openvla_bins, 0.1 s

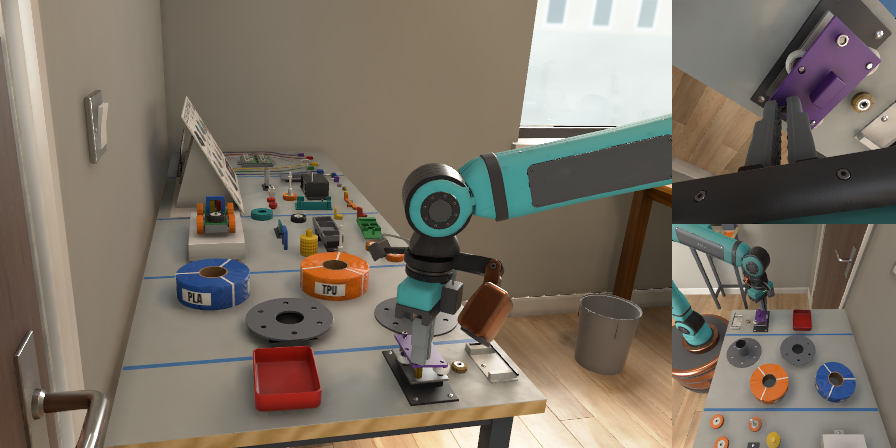R 120 181 818, -4 95 32, 47 -27 84, 7. Base. Camera 494, 4 -95 -32

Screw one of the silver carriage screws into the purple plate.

128 128 128 126 168 142 0 128 128 128
